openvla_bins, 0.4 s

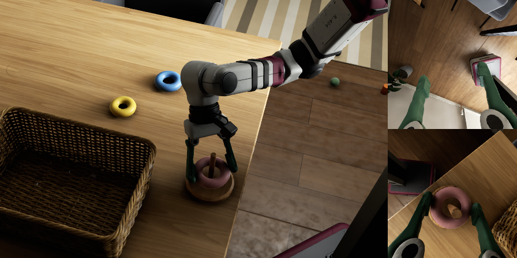R 39 90 1007, 12 93 34, -95 21 -25, 82. L 196 485 506, -5 66 75, -48 -68 56, 100. Camera 871, 5 -66 -75

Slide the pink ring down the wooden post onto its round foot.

128 136 138 127 127 128 245 128 128 128 128 128 128 255
